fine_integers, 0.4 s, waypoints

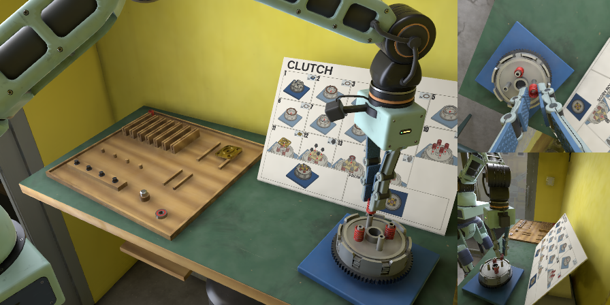R 563 -330 151, 0 -1 -100, 56 83 -1, 16. Base. Camera 8 -545 610, 59 60 -54, 69 -72 -6
56271,-33038,15072,-9155,-30047,85,1587,0,0,0

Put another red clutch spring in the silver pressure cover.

56325,-33071,14708,-9161,-30067,-48,1016,-11,6,-4
